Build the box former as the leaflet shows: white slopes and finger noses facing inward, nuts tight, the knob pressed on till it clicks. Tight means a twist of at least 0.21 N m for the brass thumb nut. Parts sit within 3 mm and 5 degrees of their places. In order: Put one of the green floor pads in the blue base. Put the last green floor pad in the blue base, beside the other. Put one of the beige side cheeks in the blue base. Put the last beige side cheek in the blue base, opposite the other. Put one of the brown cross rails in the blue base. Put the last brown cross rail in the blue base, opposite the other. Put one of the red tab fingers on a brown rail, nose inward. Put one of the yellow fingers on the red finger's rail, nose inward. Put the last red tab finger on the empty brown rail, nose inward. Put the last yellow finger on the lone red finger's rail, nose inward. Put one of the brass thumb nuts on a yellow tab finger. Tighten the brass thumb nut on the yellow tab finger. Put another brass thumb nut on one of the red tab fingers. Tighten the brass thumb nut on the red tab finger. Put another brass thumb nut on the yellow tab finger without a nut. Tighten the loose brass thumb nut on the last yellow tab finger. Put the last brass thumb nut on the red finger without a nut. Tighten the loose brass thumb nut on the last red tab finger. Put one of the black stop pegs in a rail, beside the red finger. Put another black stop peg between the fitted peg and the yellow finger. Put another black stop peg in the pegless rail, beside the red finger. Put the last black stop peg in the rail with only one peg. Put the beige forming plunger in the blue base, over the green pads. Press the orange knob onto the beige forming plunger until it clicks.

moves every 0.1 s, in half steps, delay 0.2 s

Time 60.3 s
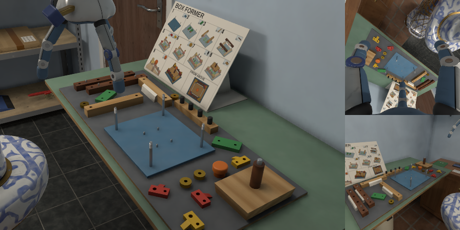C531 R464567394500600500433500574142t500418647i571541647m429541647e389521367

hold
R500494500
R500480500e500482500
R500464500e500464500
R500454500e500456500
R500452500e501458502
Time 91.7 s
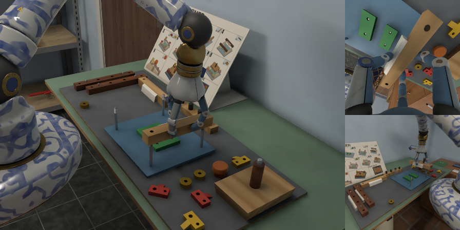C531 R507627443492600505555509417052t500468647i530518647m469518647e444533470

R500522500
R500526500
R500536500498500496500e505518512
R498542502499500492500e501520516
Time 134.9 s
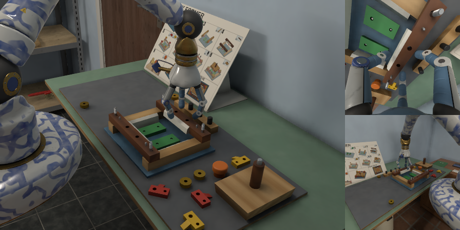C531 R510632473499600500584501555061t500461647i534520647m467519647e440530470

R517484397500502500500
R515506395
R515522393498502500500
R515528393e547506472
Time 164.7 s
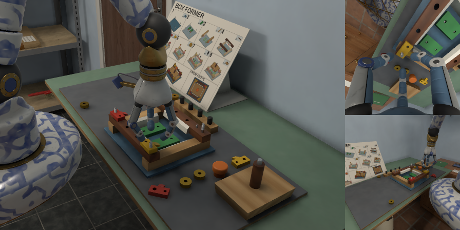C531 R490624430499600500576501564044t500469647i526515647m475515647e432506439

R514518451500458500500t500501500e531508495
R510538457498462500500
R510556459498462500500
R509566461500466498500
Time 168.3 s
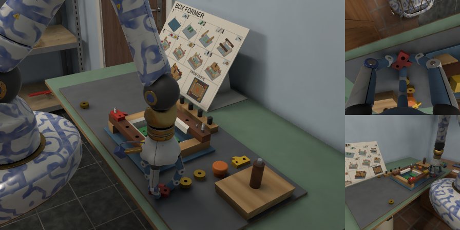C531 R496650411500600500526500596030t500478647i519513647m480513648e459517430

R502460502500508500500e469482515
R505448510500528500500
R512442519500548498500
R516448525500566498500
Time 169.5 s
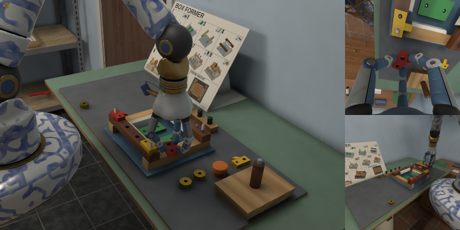C531 R504626424502600500599498511030t500477647i519512647m480512647e442515450

R521494534502588498500e499534554
R521494534502588498500e499538554
R519494534502588498500e498536546
R519494532504588498500e498536542
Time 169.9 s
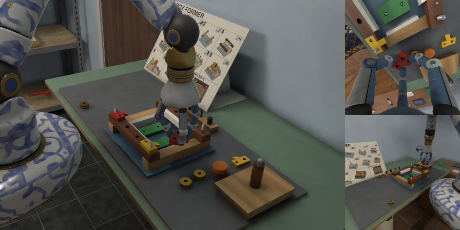C531 R508624432503600500585498448030t500477647i519512647m480512647e441522461

R521494534504588496500e499538540
R521494534504588498500e499538538
R519494534504588498500
R519494532504586498500
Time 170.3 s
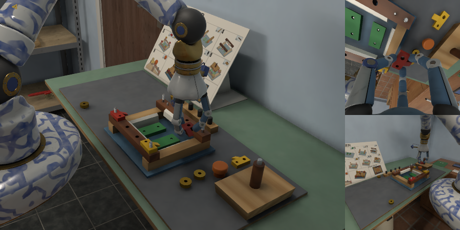C531 R512623440504600500535499406030t500477647i519512647m480512647e441530470

R519494534504588498500
R521494534504588496500e499540530
R521494534504588496500
R519498532504584498500
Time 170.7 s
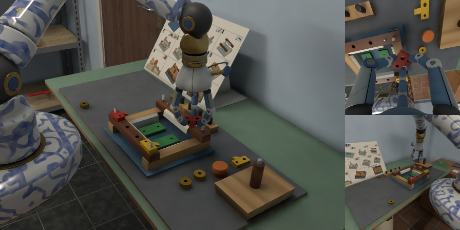C531 R516622446504600500478501402030t500477647i519512647m480512647e441536475

R516504527504574498500
R512514519504552498500
R507522513502530498500
R504516504502514498500
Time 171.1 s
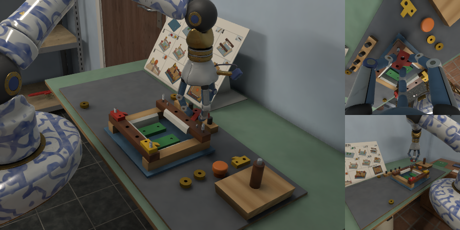C531 R520622453505600500423504437030t500477647i519512647m480512647e442545481

R500506500
hold
hold
hold
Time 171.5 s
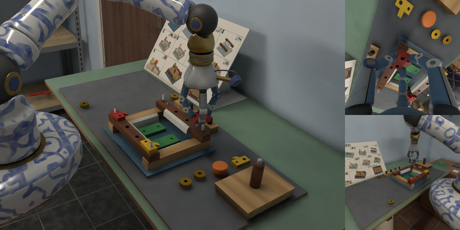C531 R521625454506600501417505445030t500477647i519512647m480512647e442546481

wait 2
R499502506500500502500
R497504512500502502500e499510506
R497508508e499510506
R498510502e502508502
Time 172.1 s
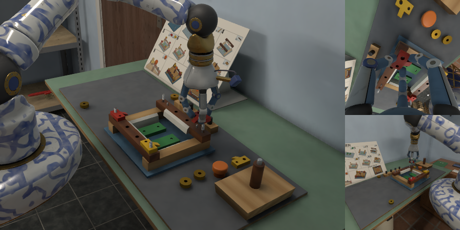C531 R521625455505600501417505444030t500477647i519512647m480512647e442546481

R500508500502500500500
hold
hold
hold
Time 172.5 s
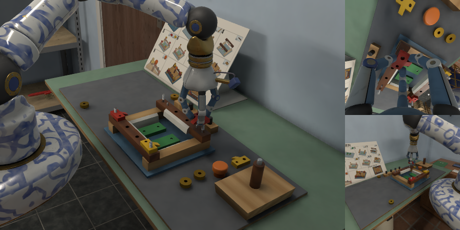C531 R520627456505600501416505445030t500477647i519512647m480512647e442548482

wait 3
R500502498
R500504498500500502500
R500504500
R500506500
R500510500
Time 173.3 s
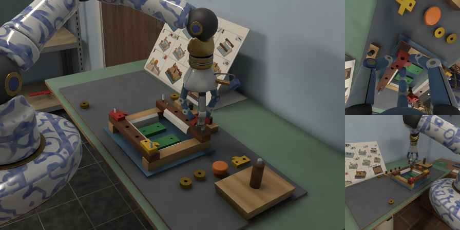C531 R520628456504600501416504445030t500477647i519512647m480512647e443548482

R500514498
R500516500
R498516500
R498516500
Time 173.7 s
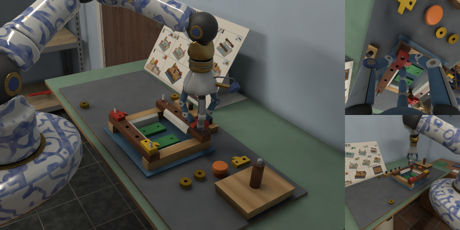C531 R520631456504600501416504445030t500477647i519512647m480512647e443550482

R500516500
R502514500501500506500
R504510498501500510500
hold
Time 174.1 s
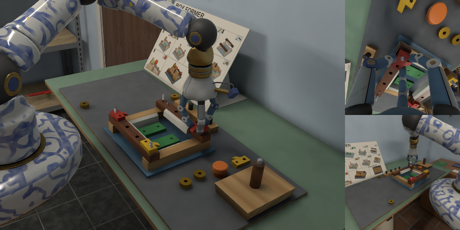C531 R520634456502600502416503445030t500477647i519512647m480512647e445551482

R500500500502500502500
hold
R500500500
Rt500501500i500499500m500499500
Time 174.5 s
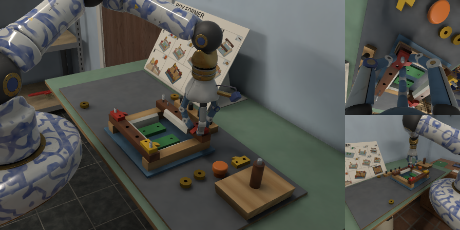C531 R520635456499600502416501445030t500477647i519512647m480512647e447551481

R500500500i500499500
Rt500500499i501500500m499500500
Rt500500499i501500500m499500500
R500496500t500499500i502501500m498501500
R500480500500498500500t500498500i503501500m498501500
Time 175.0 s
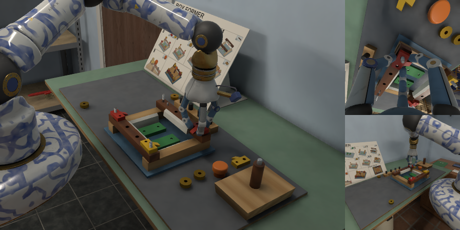C531 R520635456499600502416501445032t500476648i520513647m479513648e447551481

R500460498500494500500t500495500i506502500m494503500
R504444496500478500500t500494499i506503499m494502499e495476492
R510442497500458500500i504502499m496501499e499472486
R515464493500436500500t500498500i502501500e508474481
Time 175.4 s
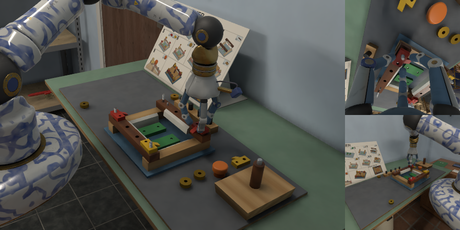C531 R520631456499600502417501444038t500473647i523514647m477514648e446549480

R517488489500418498500e514478479
R519500490500410498500e518482479
R519502492500408498500e518482477
R519502492500408498500e518482475
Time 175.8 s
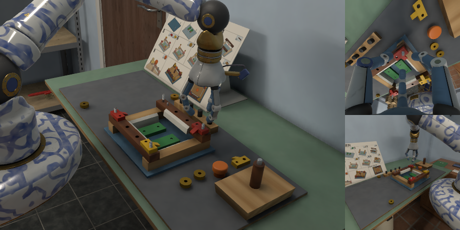C531 R523623455499600502450502413046t500469647i527516647m473515647e448544477

R519500490500406498500e518484475
R519500490500408498500e518486477
R519502490500408498500
R519502492500408500500
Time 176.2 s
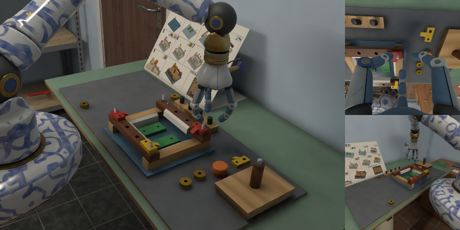C531 R527623453499600502518502402046t500469647i527516647m473515647e452540472

R519502490498408500500
R519504490498408498500e516492477
R517506491500408498500e516494479
R517512491500410500500e520496476
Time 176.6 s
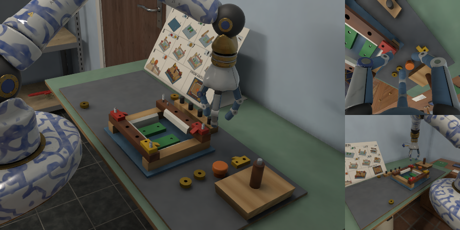C531 R532624450499600501577501436046t500469647i527516647m473515647e456537466

R519516490500410500500e522496476
R519518490500408500500e522498476
R519520492500410500500e522500476
R519520492500410498500e520502476
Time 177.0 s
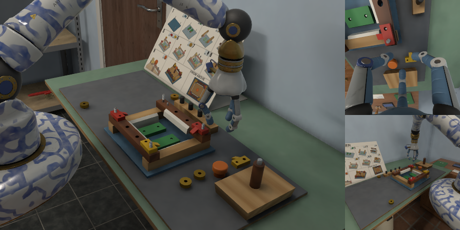C531 R536626448499600501600501499046t500469647i527516647m473515647e460536461

R519520492500410498500e520502476
R517520489500410500500e522504476
R517520489500410500500
R519520492500410500500
